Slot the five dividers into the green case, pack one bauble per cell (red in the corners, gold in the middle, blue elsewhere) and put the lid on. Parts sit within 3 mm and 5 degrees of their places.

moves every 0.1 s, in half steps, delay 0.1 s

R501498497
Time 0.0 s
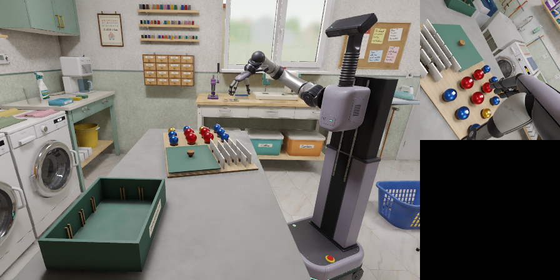C520 R542545555500600500407500463081t513490603i518589604m503590605r489590602e606522622

hold
Ri501500500r500491501
Rm501500500r500464495
Ri502500500m502500500r502446473
Rr502456456
Rr502479460
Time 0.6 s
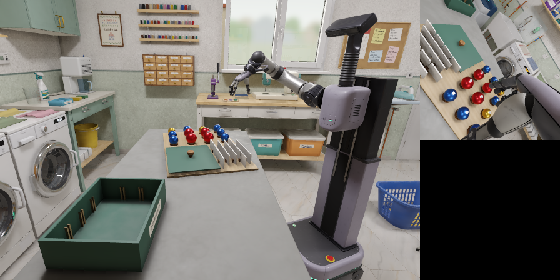C520 R542545555500600500407500463081t513490603i519589604m504590605r489555597e606522622

hold
hold
Rr500500497
R502494499
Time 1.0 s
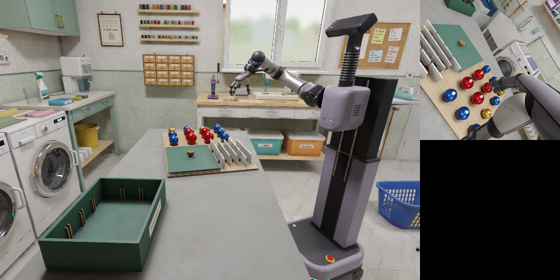C520 R542545555500600500407500463081t513489603i520589604m505590605r491534557e606522622

R502480499e501484502
R502462499e500464500
R501444497e500448500
R501434497e501440497
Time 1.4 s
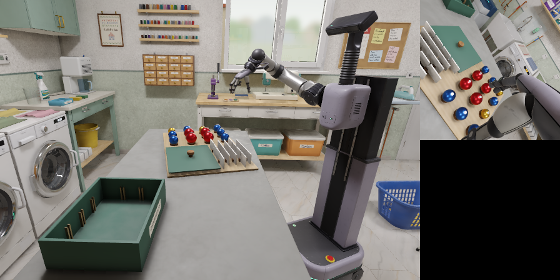C520 R542541555500600500407500463081t513489603i520589604m505590605r491534556e606519622

R501438497e499444498
R502440499e500446500
R502446499e501446502
R502456499e500450504
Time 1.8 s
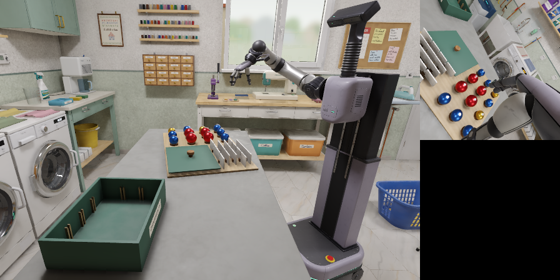C520 R542531555500600500407500463081t513489603i520589604m505590605r491534556e606510622

hold
hold
R501496497
hold
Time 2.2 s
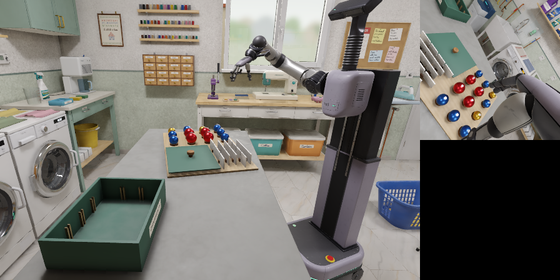C520 R542527555500600500407500463081t513489603i520589604m505590605r491534556e606504623

hold
hold
B501499503
B502497509
B504494518
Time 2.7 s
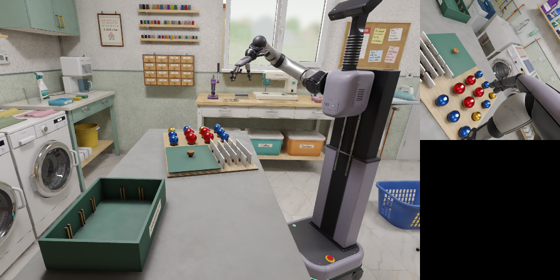C520 R542527554500600500407500463081t513489603i520589604m505590605r491534556e606504622

B507492528
B509489538
B511486546
B513484553
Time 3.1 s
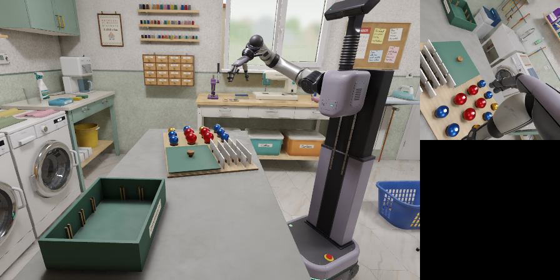C520 R537527544500600500411500454081t513489603i520589604m505590605r491534556e595504618

B515483560
B517481566
B518480571
B519479574
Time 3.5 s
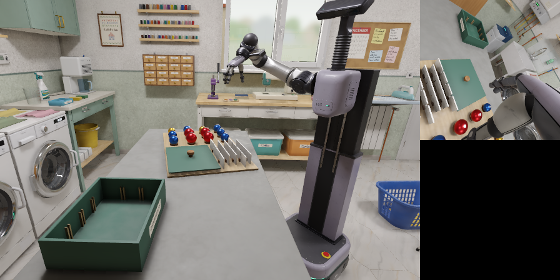C520 R530526521500600500422500438081t513489603i520589604m505590605r491534556e574504606

B520478577
B520477579
B520477580
B521477580
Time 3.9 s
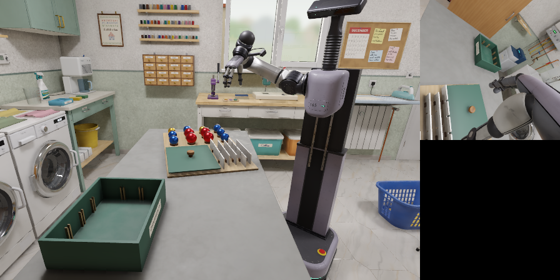C520 R527527491500600500439500421081t513489603i520589604m505590605r491534556e550504585

B520478578
B519479574
B518480570
B516481566
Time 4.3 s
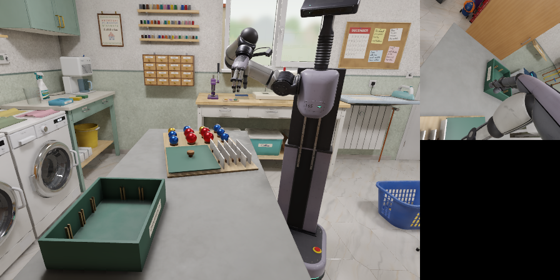C520 R531527462500600500459500409081t513489603i520589604m505590605r491534556e532503558

B515482560
B513484553
B511487545
B509489537
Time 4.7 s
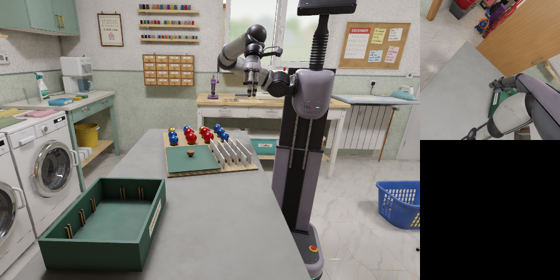C520 R539527441500600500476500403081t513489603i520589604m505590605r491534556e522503535

B507492528
B504495519
B502497509
hold
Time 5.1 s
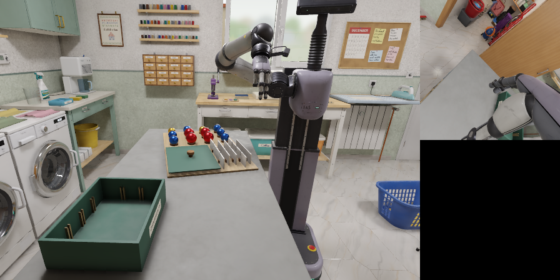C520 R543527433500600500483500401081t513489603i520589604m505590605r491534556e519503523

hold
hold
hold
hold
R503502501
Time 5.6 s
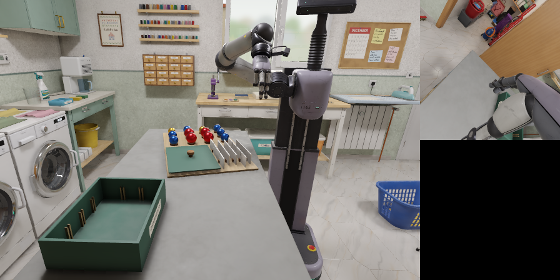C520 R543527433500600500483500401081t513489603i520589604m505590605r491534556e519504523

R501510502501502497500
R498524505502506495500e491522504
R493544511505512490500e485538506
R489564517505518485500e480554510
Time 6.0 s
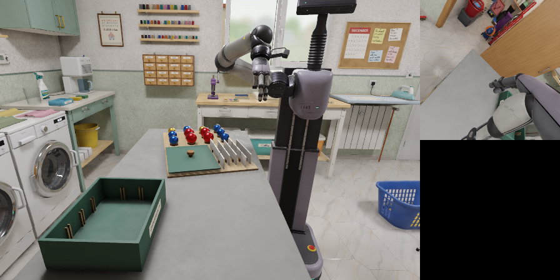C520 R543529434502600501482501402081t513489603i520589604m505590605r491534556e518505523

R482582526508524482500e477566519
R474596538509532479500e476578533
R465604549509540479500e478590543
R456608564510548481500
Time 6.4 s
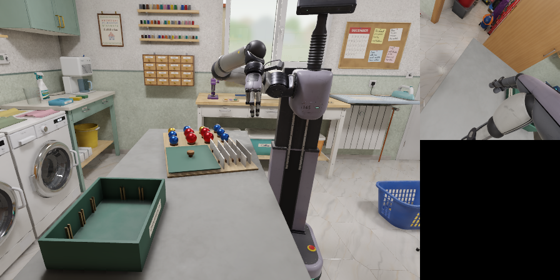C520 R540543438513599504468508405081t513489603i520589604m505590605r491534556e515514526

R444608579510556486500
R437602594509562490500
R431594607509566495500
R429582617507568502500e518554609
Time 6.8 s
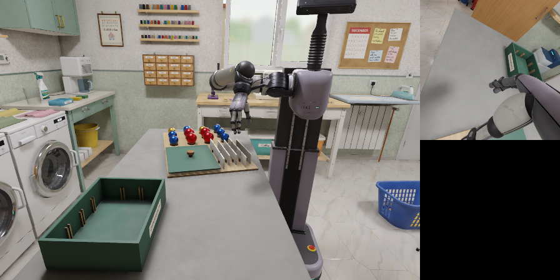C520 R531560451522597503442516420081t513489603i520589604m505590605r491534556e513528537

R428566621508570510500
R430546625508568516500e530496608
R435528621508562522500
R442512612507554525500
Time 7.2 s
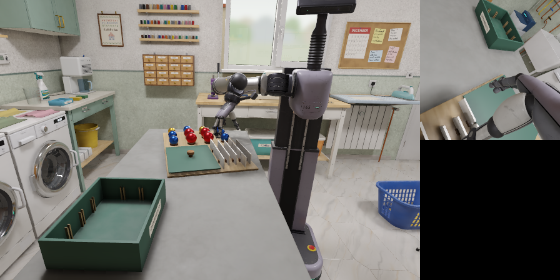C520 R519571470519598499416515449081t513489603i520589604m505590605r491534556e516536555

R451500598505546526500
R462494581505536524500
R472492562505528519500
R483492541504518516500
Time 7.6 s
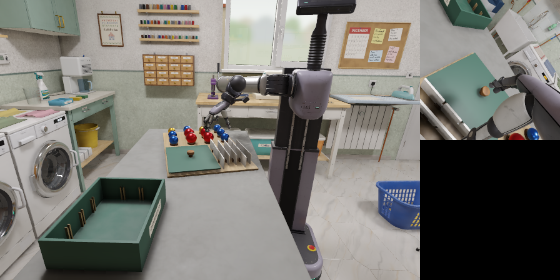C520 R510571486505600499404504472081t513489603i520589604m505590605r491534556e522535568

R491494521
hold
hold
hold
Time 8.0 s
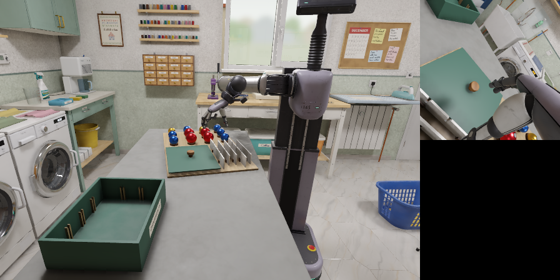C520 R508570490499600500403499478081t513489603i520589604m505590605r491534556e524535571

hold
hold
hold
R506498498
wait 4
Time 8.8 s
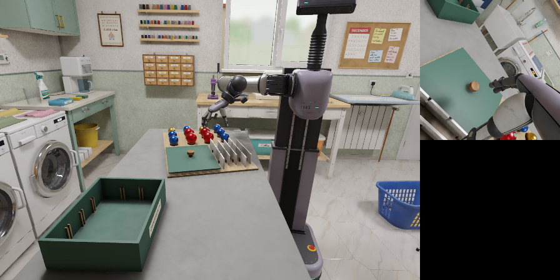C520 R509570490499600500403499477081t513489603i520589604m505590605r491534556e523535571

R501514497t500506501i500491501m500493500
R501530497t500512501i500485501m500488500
R501552497m500488500
R502564499t500512500i500489500m500488500
R502562499t500512500i500488500m500488500
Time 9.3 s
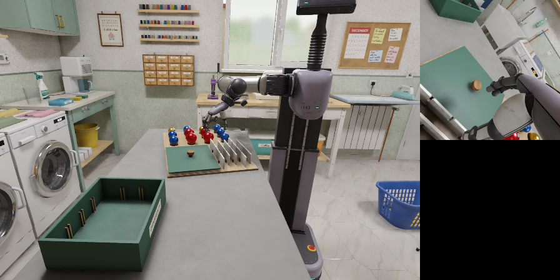C520 R509574490499600500403499477066t513499604i520576605m505579605r491534556e523534571

R502552499t500514500i500488500m500488500
R502532499t500513500i500488500m500488500
Rt500511500i500488500m500488500
R502506499t500510500i500489500m500488500
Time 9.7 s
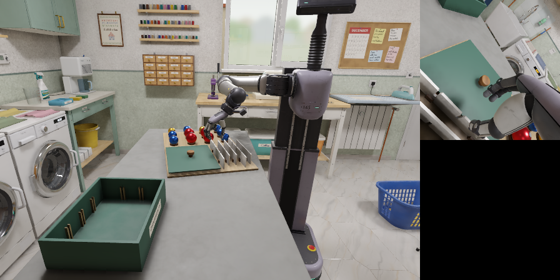C520 R509583490499600500403499477038t513514605i520562606m505565605r491534556e523534571

Rt500510500i500494500m500495500
Rt500503500i500496500m500494500
Rt500504500i500499500
Rt500502499i500498499m500497499
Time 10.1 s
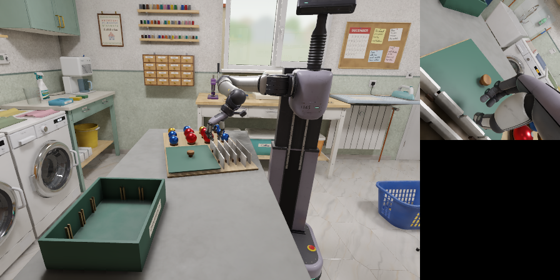C520 R509584490499600500403499477017t513524605i520552606m505555606r491534556e523534571

Rt501511497i499494498m500495498r500500498
R504510499t500503499i500498499m500498499r500500499
R507528497t500507498i500497499m500496499r500500498
R509544496502500499500t500506498i500498499m500496499r500500498
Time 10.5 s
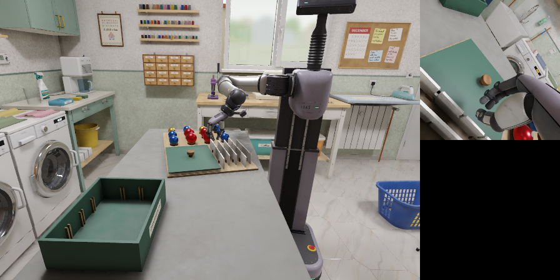C520 R509585490499600500403499477006t513531603i519548604m505550604r491534554e523534571

R507552497t500497501i500502501m500501501r500500501
R506552498i500504501m500504501
R504550499
R504542499t500501502i500497501m500496501
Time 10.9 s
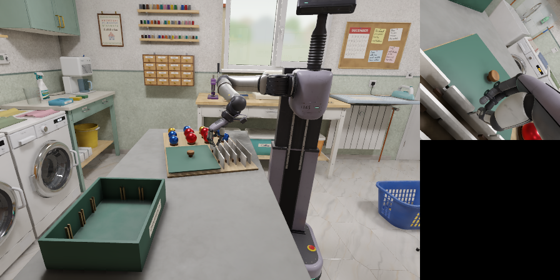C520 R509592489500600501403500478007t513530603i520549605m505550605r491534555e522534569

R502530499t500503501i500497501m500496501
R502520499t500504500i500495500m500495500
R502514499t500506500i500493500m500494500
R502512499
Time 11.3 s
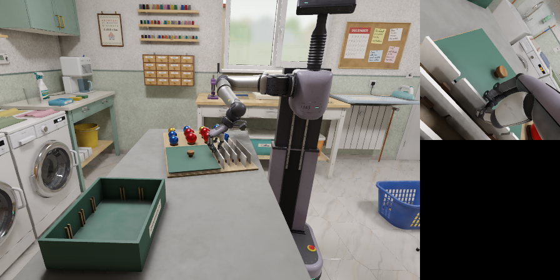C520 R510598489500600501403500477004t513531605i520548606m505547606r491534555e521534567

R502512499t500502499i500499499m500499499
R502510499t500505498i499499499m500499498r500500499
Rr500500497
hold
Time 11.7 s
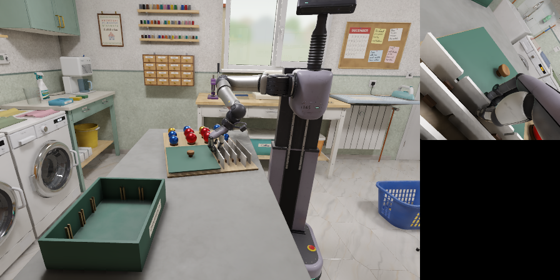C520 R510600489500600500403500477001t513532605i520545606m505545605r491534555e521534566

Ri500498499
hold
Rr500501499
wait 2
R501488497
R501474497
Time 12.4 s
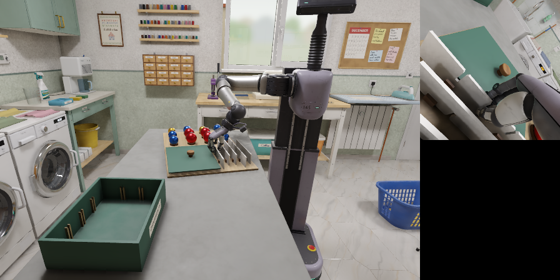C520 R510600489500600500403500477001t513532605i520545605m506546605r491535552e521534566

R502458499
R502448499
R502448499
R501454497
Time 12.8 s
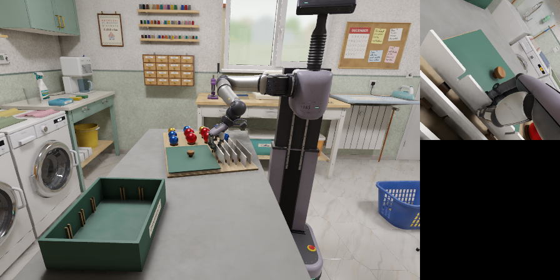C520 R510595489500600501403500478001t513532605i520546605m506546605r491535552e522534568

R502470499
R502484499
R502492499
hold
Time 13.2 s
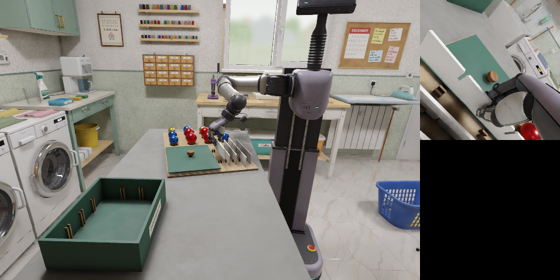C520 R510590489500600500403500477001t513532605i520546605m506546605r491535552e523534569

hold
hold
R502478499
R499454498
R491424493t501505498r500500499
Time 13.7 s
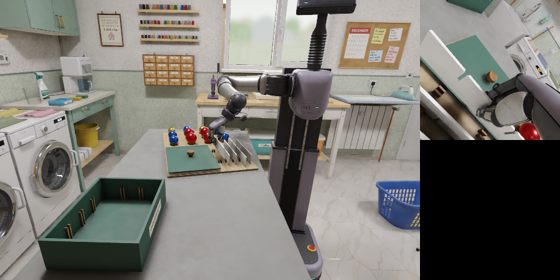C520 R510589489500600501403500477001t513532605i520546605m506546605r491535552e523534570

R476408488500502500500
R443424473501504502500
R409454457501506502500
R383480446501506502500
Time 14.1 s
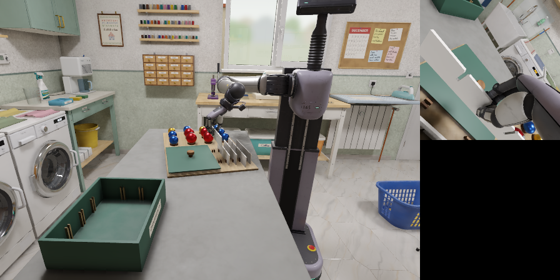C520 R506576488499600500402500478001t513532604i520546605m506546605r491535551e522535569

R372492439501506504500
R370496438500506504500
R370498438500506506500
R368500439500506506500
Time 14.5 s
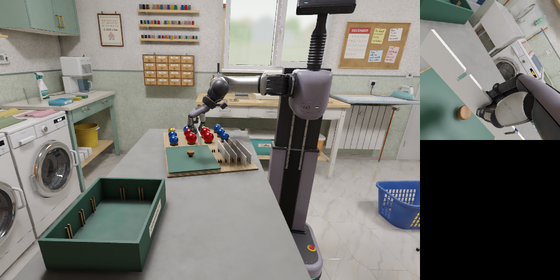C520 R486574479499600501402499482001t513532604i520546605m506546605r491535551e517534559

R368500439500506506500
R370498440500506506500
R378498443500506504500
R399498453500506504500
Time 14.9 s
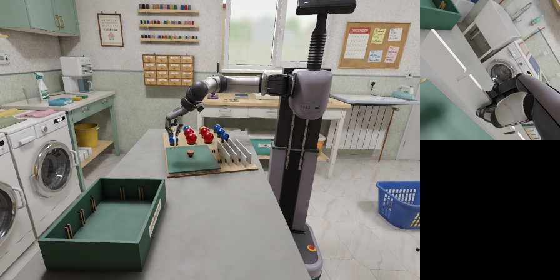C520 R464574469497600502401497485001t513532604i520546605m506546605r491535551e513532544

R423498465
R454498479500502504500
hold
hold
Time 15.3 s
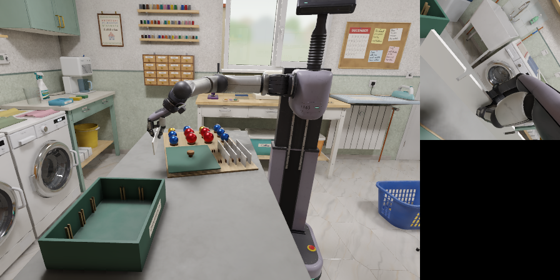C520 R450574462496600502401496488001t513532604i520546605m506546605r491535551e512530532

hold
hold
hold
R502498499 B503500500
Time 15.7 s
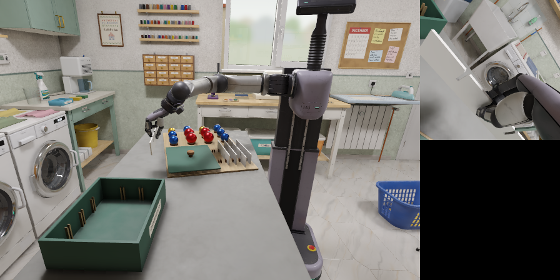C520 R449574462495600502401495488001t513532604i520546605m506546605r491535551e512530531

B510502500
B520503501
B531505501
B541506501
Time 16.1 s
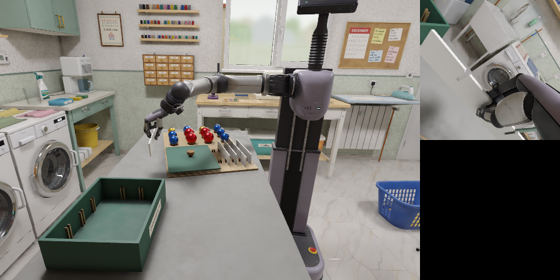C520 R449574456495600501401495488001t513532604i520546605m506546605r491535551e512530526

B550508501
B556509501
B560510501
B563510502
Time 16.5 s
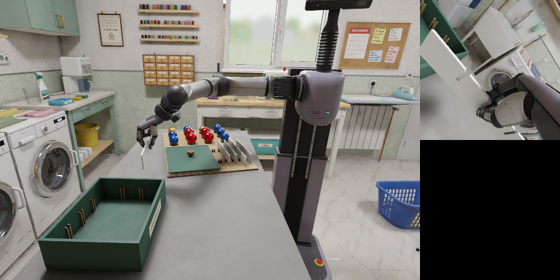C520 R449574432495600502401495487001t513532604i520546605m506546605r491535551e512530504

B565510502
B564510501
B561510501
B557509501
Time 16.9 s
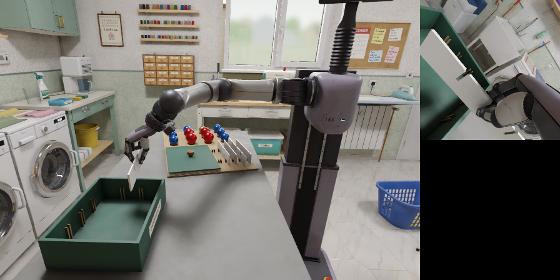C520 R449574402495600502401495487001t513532604i520546605m506546605r491535551e512530475

B551508501
B543507501
B534505501
B524504501
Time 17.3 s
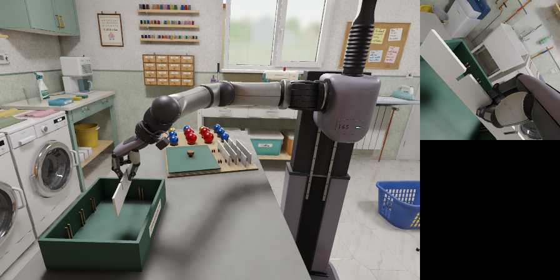C520 R450574380495600502401495487001t513532604i520546605m506546605r491535551e512530452

B513502501
hold
hold
hold
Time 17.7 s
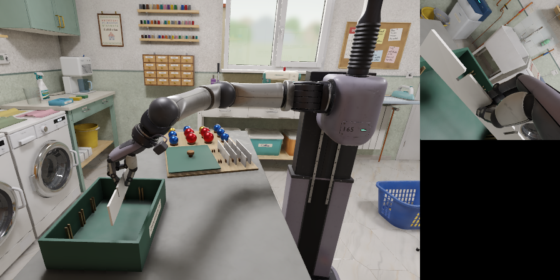C520 R450574375495600502401495486001t513532604i520546605m506546605r491535551e512530445

hold
hold
R502514499500498506500
R499530503500496511500
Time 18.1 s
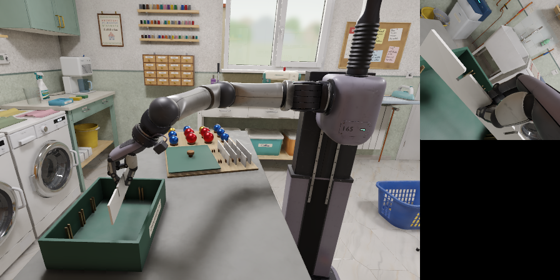C520 R450574375495600502401495486001t513532604i520546605m506546605r491535551e512530445

R500542504500498511500
R501544502
R503546501499502503500
R502544499498506501500t502504499i499497499m500499500
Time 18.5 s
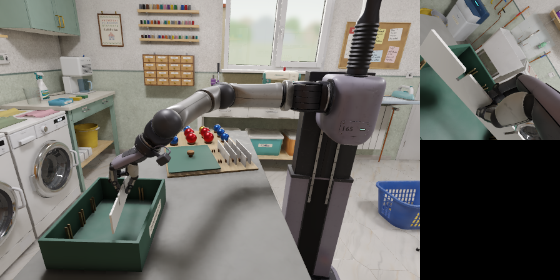C520 R449581375490599501402490485001t513532604i520546605m506546605r491535551e512531446

R502534499500512500500
R502522499500518500500
R503510501500522500500
R503504501500522500500
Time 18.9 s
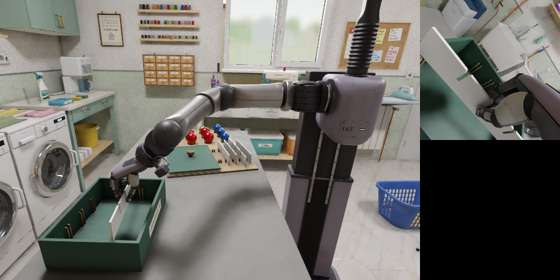C520 R449586375490599502401490492001t514532604i520545605m506546606r491535551e512532444

hold
hold
hold
hold
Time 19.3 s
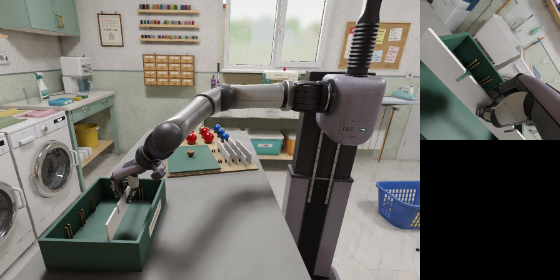C520 R449587375490599503400490500001t514532604i520545605m506546606r491535551e513532441

hold
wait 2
R503496501t500504499m499498499
hold
hold
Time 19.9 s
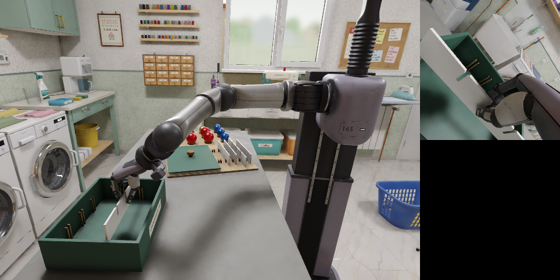C520 R449587375490599503400490500001t514532604i520545605m505546606r491535551e513532441

hold
R503498501503502501500
R502498499504504500500
R501498497506506500500
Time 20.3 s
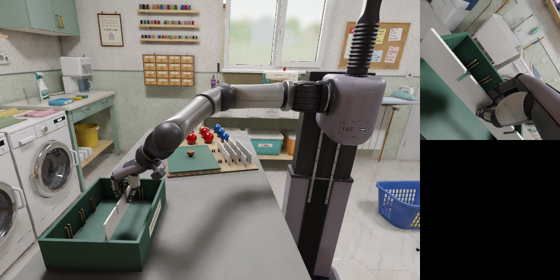C520 R449587376490599503400490501001t513532605i520545605m505546606r491535551e513532441

R501498497506506498500
hold
hold
hold
